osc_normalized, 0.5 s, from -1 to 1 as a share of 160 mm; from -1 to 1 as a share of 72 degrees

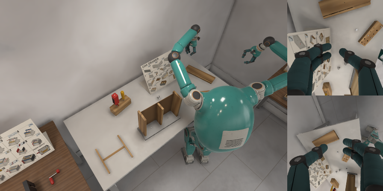R 419 -329 336, 28 22 -93, -91 -24 -33, 34, tips 0 -25 145, 12 25 147, -12 25 147. L 564 106 336, 2 -1 -100, -90 -44 -1, 17, tips 0 18 146, 12 -16 146, -12 -16 147. Base. Camera -634 652 1403, 60 -6 -80, -13 -99 -2

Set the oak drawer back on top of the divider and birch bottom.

[0.000, 0.000, 0.000, 0.000, 0.000, 0.000, 0.45, 0.000, 0.000, 0.000, 0.000, 0.000, 0.000, 0.000, 0.000, 0.000, 0.000, 0.000, 0.000, 0.000, 0.000, 0.000, 0.73, 0.000, 0.000, 0.000, 0.000, 0.000, 0.000, 0.000, 0.000, 0.000, 0.414, -0.301, 0.000]
